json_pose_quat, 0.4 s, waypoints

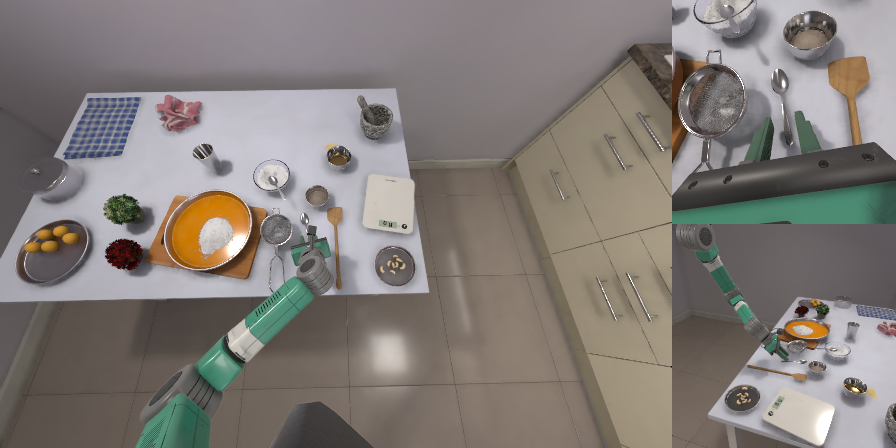R 377 247 36, 42 55 -72, 79 -61 0, 31. Camera 245 33 767, 29 22 -93, 60 -80 0
{"arm": {"position": [0.377, 0.247, 0.036], "rotation": [0.166, -0.832, -0.409, -0.337], "gripper": 0.031}}

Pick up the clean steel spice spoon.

{"arm": {"position": [0.379, 0.250, 0.010], "rotation": [0.163, -0.836, -0.400, -0.338]}}
